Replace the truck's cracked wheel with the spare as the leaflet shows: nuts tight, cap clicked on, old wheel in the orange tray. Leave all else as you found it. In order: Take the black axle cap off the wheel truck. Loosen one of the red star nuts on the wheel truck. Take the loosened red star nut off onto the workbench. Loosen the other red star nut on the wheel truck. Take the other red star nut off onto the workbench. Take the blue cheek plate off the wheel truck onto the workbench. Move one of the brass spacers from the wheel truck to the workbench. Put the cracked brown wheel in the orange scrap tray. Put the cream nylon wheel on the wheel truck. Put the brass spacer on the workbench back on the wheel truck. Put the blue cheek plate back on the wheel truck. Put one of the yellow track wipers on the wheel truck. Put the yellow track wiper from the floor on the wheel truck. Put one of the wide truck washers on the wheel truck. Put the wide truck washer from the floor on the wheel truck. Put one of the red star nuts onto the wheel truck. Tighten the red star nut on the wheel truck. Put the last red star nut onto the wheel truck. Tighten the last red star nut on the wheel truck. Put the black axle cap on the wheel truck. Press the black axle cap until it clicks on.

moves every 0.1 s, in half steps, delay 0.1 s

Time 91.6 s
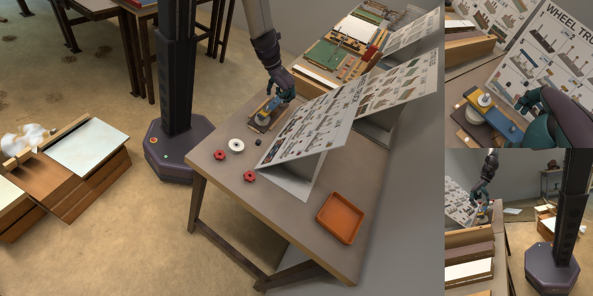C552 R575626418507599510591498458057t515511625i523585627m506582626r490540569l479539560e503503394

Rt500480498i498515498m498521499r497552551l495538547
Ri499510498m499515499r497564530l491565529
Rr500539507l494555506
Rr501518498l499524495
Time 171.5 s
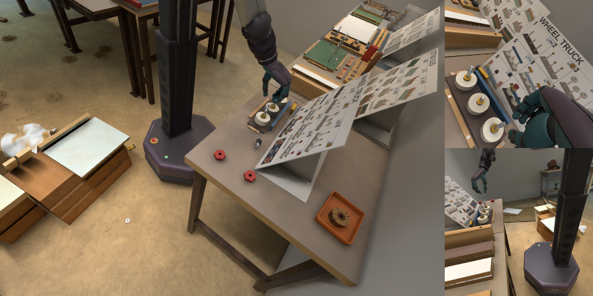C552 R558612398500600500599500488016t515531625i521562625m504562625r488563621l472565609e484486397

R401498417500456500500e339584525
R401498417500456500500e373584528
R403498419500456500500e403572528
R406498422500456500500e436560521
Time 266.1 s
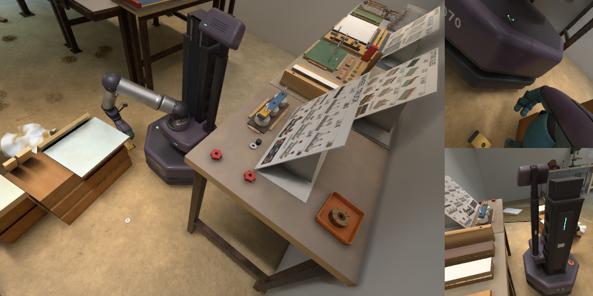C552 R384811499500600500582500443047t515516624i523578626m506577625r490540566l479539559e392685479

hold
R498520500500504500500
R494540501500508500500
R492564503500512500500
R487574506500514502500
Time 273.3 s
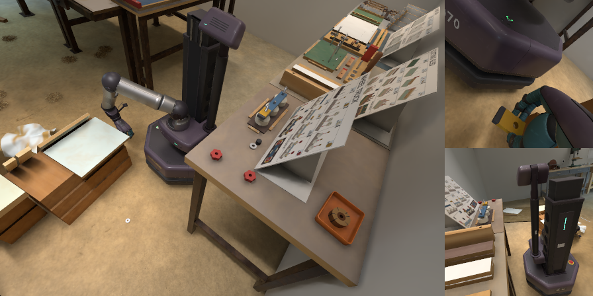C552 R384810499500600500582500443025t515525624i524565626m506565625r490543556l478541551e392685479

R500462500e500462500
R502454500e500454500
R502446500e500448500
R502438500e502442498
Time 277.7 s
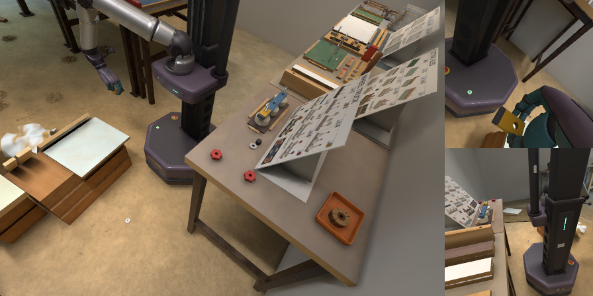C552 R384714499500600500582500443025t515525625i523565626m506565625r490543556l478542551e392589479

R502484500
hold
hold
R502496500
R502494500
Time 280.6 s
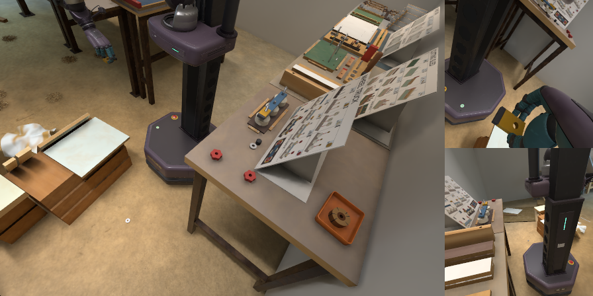C552 R384665499500600500582500443025t515525625i523565626m506565625r490543556l478542551e393540479

R502442500e502444498
R502448500e500448500
R502446500t503520494i499490497e500446500
R502444500e500444500
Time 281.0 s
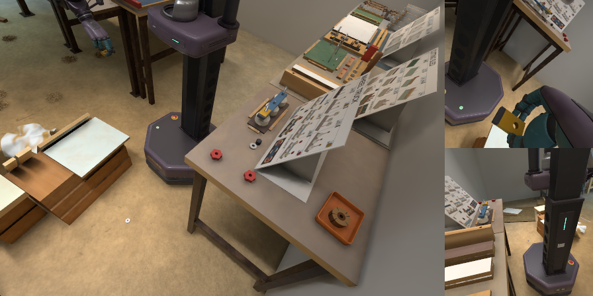C552 R384656499500600500582500443025t515525625i523565626m506565625r490543556l478542551e393531479

R502444500e500444500
R502444500e500444500
R502442500e500444500
R502442500e500444500
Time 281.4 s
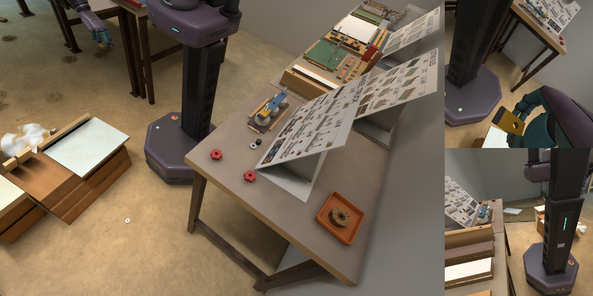C552 R384646499500600500582500443025t515525624i523565626m506564625r490543556l478542551e393522479

R502442500e500444500
R504444501e500446500
R502446500e500446500
R502446500e500446500
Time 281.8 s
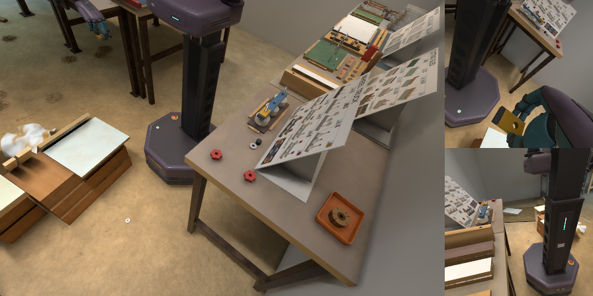C552 R384637499500600500582500443025t515525624i523565626m506564625r490543556l478542551e393512479

R502444500e500446500
R504444501e500446500
R504444501e500446498
R502444500e500446500
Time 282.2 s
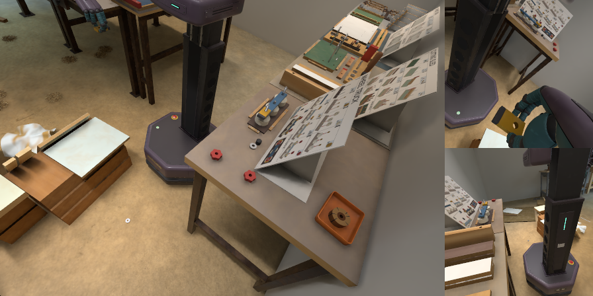C552 R384627499500600500582500443025t515525624i523565626m506564625r490543556l478542551e393503479

R502446500e500446500
R502446500e500446500
R502450500e498450500
R502454500e496454501
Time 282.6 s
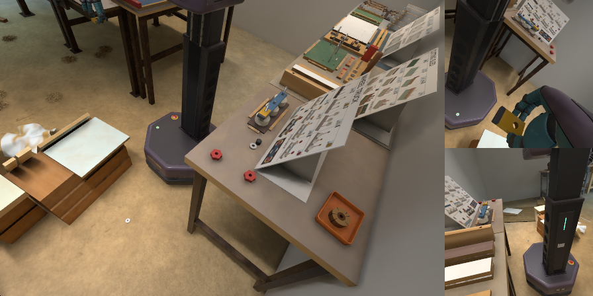C552 R384618499500600500582500443025t515525624i523565626m506564625r490543556l478542551e393494479

R502462500e496460501
R504472501e498470502
R504480501e500480502
hold
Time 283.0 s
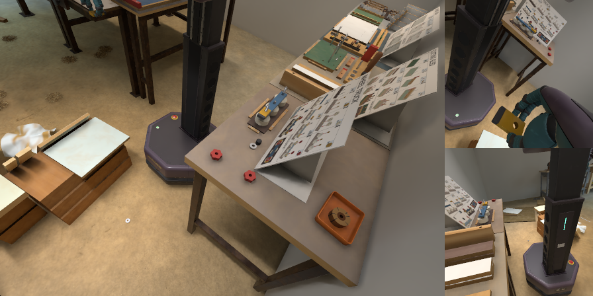C552 R384613499500600500582500443025t515525624i523565626m506564625r490543556l478542551e392487479

Rt501520494
hold
hold
hold
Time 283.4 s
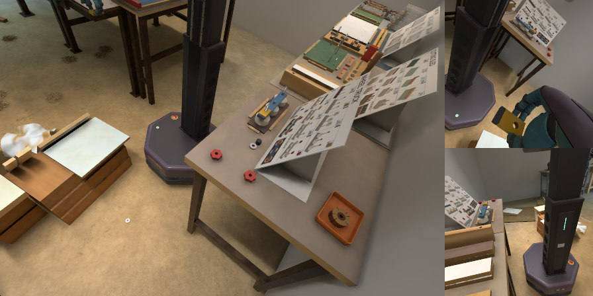C552 R384612499500600500582500443025t515525624i523565626m506565625r490543556l478542551e392486479

B500500505
B500500513
B500500521
B500500528
B500500536
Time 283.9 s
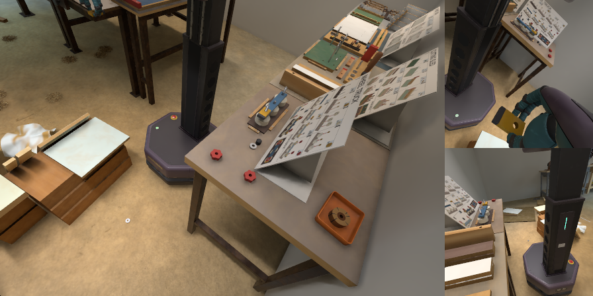C552 R384612496500600500584500445025t515525624i523565626m506565625r490543556l478542551e393486476

B500500543
B500500550
B501500556
B501500561
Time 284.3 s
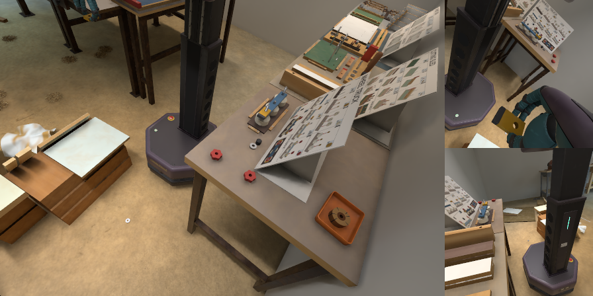C552 R384612483500600500590500456025t515525624i523565626m506565625r490543556l478542551e395486465

B500500566
B500500571
B500501576
B500501579
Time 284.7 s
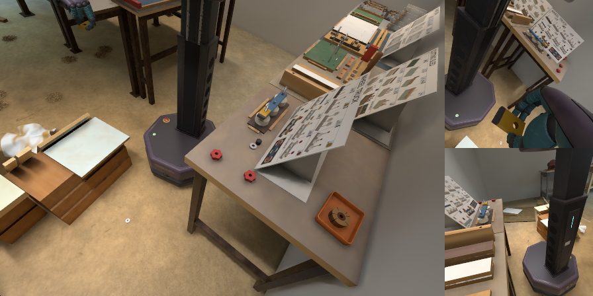C552 R387612464500600500597500474025t515525624i523565626m506565625r490543556l478542551e401486448

B500500582
B501500584
B501500585
B500500585
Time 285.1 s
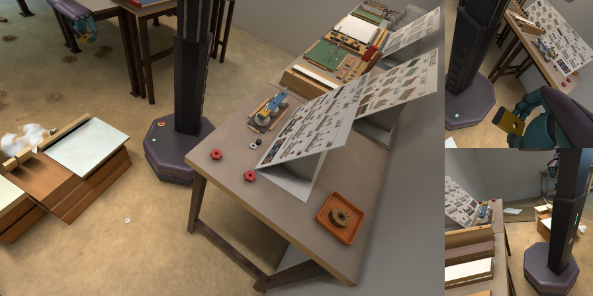C552 R396612442500600500600500498025t515525624i523565626m506565625r490543556l478542551e414486430

B500500585
B500500584
B501500583
B501500580
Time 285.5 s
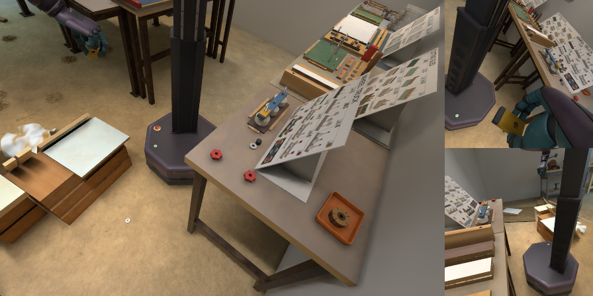C552 R411612422500600500597500523025t515525624i523565626m506565625r490543556l478542551e431486414

B500501577
B500501574
B500500570
B500500564
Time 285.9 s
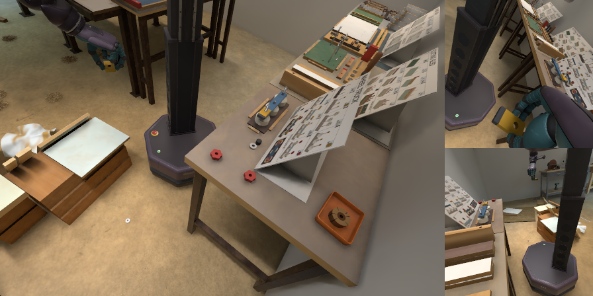C552 R429612407500600500589500545025t515525624i523565626m506565625r490543556l478542551e450486404

B500500559
B500500553
B500500547
B501500539
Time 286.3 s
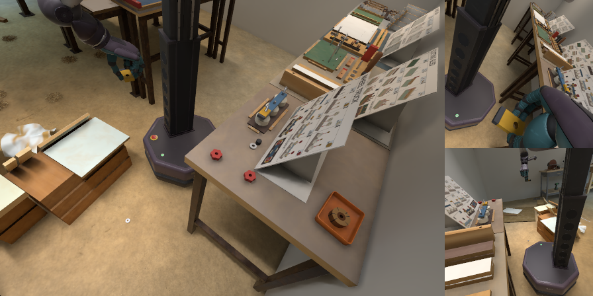C552 R444612398500600500580500560025t515525624i523565626m506565625r490543556l478542551e465486400

B501500532
B500500525
B500500518
B500500510
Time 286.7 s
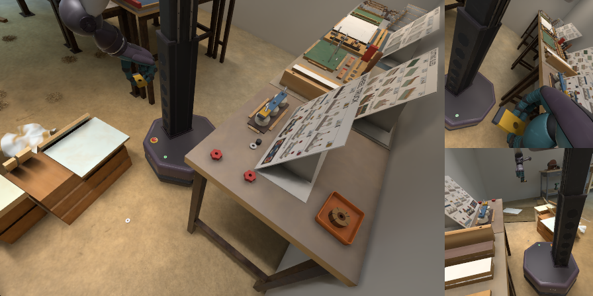C552 R454612395500600500573500568025t515525624i523565626m506565625r490543556l478542551e475486398

hold
hold
hold
R522498499500506500500
R549498495500512500500
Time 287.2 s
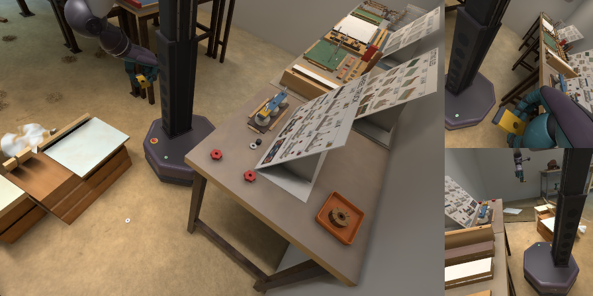C552 R455612394500600500572500569025t515525624i523565626m506565625r490543556l478542551e476486398

R586498490500520500500
R613496486500528500500
R636496483498534500500
R646496483498536500500e551472509
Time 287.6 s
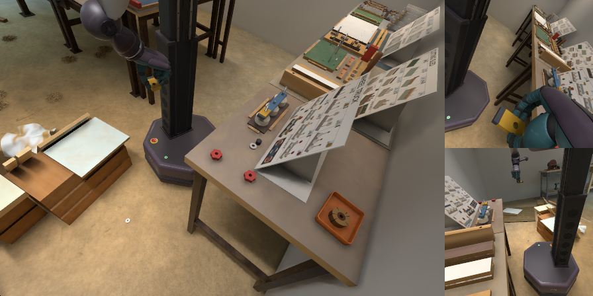C552 R467612392500600500579500562025t515525624i523565626m506565625r490543556l478542551e481484398

R652496486498538500500e549472511
R651496490500538498500
R650496500500540498500
R648496511500542498500
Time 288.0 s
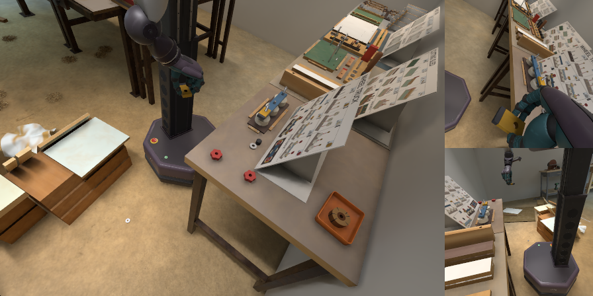C552 R492611389500600500590500543025t515525624i523565626m506565625r490543556l478542551e491479400

R646496527498544500500
R644496541498546500500e528472518
R642498553498548500500
R639498559498548498500
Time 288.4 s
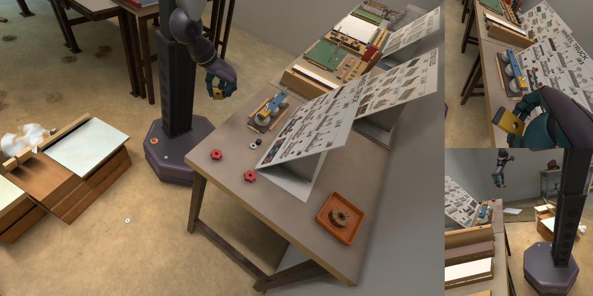C552 R518611391500600500598500519025t515525624i523565626m506565625r490543556l478542551e499474403

R634498562500548498500
R628498563500546500500e559498513
R626498565500544500500e602500523
R625502569500542500500e640502541
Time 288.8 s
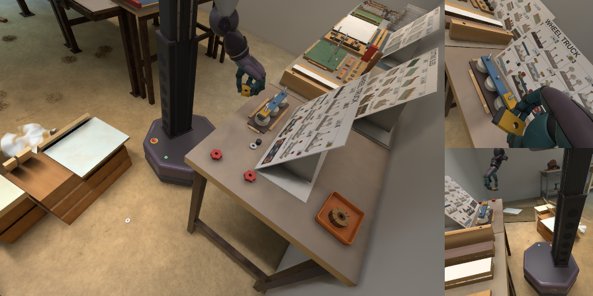C552 R542611401500600500600500490025t515525624i523565626m506565625r490543556l478542551e503472404

R617504570500540500500e650504554
R605508570498536500500e646508564
R595508572498532500500
R590512574498530500500
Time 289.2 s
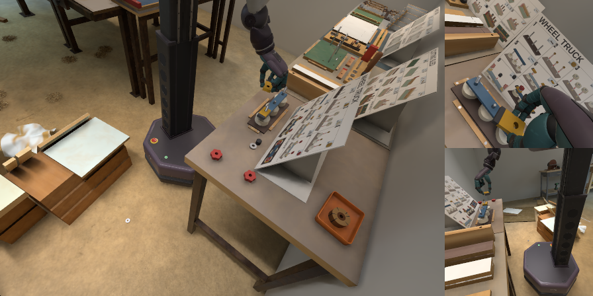C552 R563612412500600501595500468025t515525624i523565626m506565625r490543556l478542551e527473412

R588512575498528500500
R586514577498526500500
R573512569500522500500
R558512557500518500500
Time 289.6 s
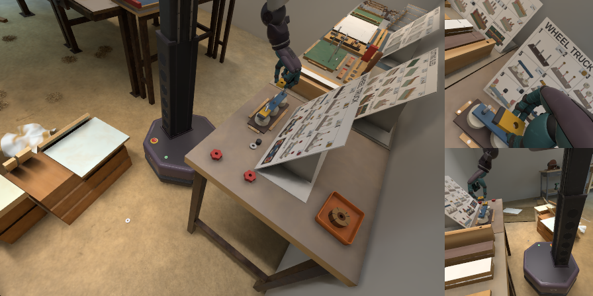C552 R578614425500600500588500452025t515525624i523565626m506565625r490543556l478542551e547475426

R537516536500512500500
R519524519
R507522507
hold
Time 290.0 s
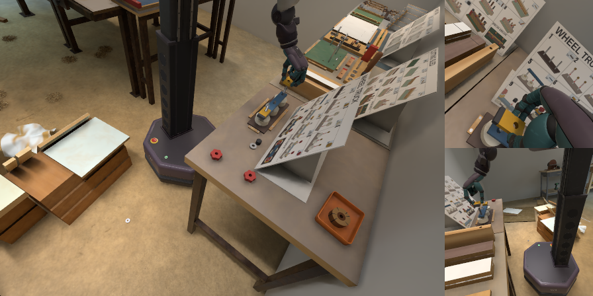C552 R587617432500600500584500445025t515525624i523565626m506565625r490543556l478542551e557478435

hold
hold
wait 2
R496504497500502500500
R494508497
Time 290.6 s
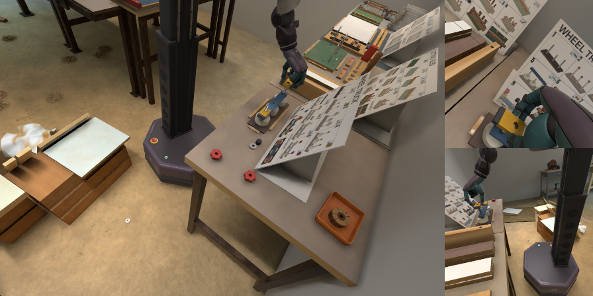C552 R587619433500600500584500445025t515525624i523565626m506565625r490543556l478542551e558480435

R494510497
R496510497500502500500
R498510500t503520495i500491497
R498510500
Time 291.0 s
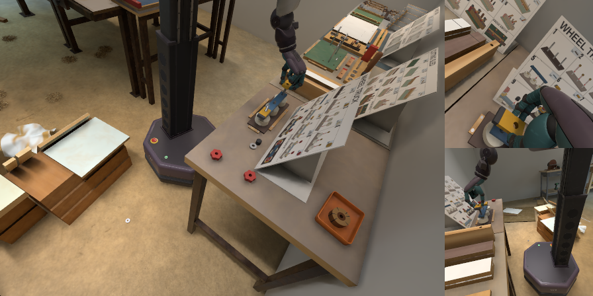C552 R587621432500600500583500444025t515525624i523565626m506565625r490543556l478542551e558482434

R498510500
R498508500
R496506499
hold
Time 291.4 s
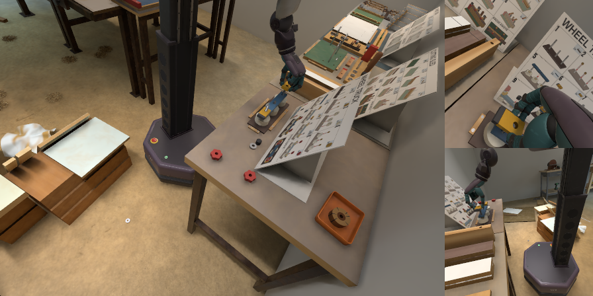C552 R587623432500600500583500444025t516525625i525565625m507565625r490543556l478542551e559484434

hold
hold
R498518502
R498538502
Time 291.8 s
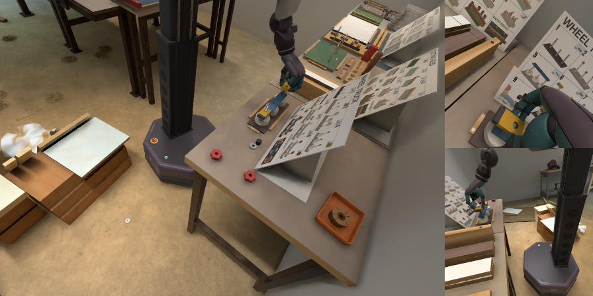C552 R587623432500600500583500444025t516525625i525565625m507564625r490543556l478542551e559484433

R498546502
R498540500
R498524500
hold
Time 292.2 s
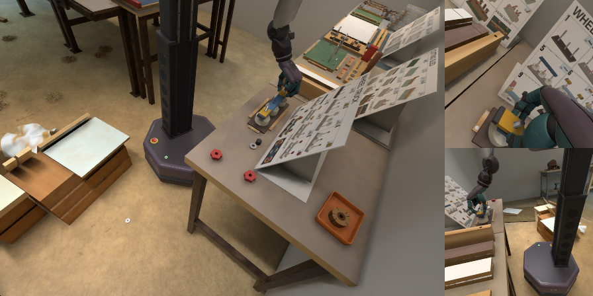C552 R587630432500600500583500444025t516525625i525565625m507565625r490543556l478542551e562491432

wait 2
Rt501510498i499496499m499495498
R498498500t500499500i500499500m500499500
Rt500498500i500502500m500502500
Rt500496500i500504500m500504500
Rt500492500i500511500m500512500r500499502l500499501
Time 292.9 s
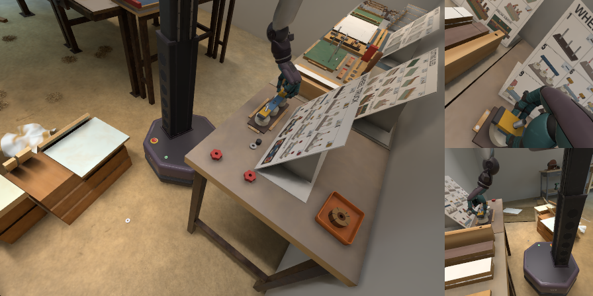C552 R587631432500600500583500444028t516523625i525566626m506565625r490543556l478542551e562492432

Rm500510500r500500504l501498505
Rt500497500i499506500r500499503l500499503
Rr500498506l501498503
Rr500498505l501498503
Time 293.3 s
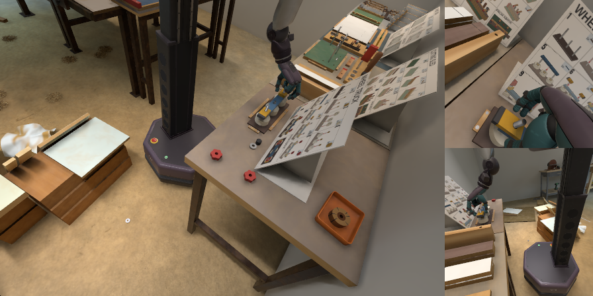C552 R587631432500600500583500444046t516516625i525576626m506576625r490542559l478540555e562493432

Rt499501500r500499505
Rr500500502
Rr500500502l500500501
R496492501l500500501
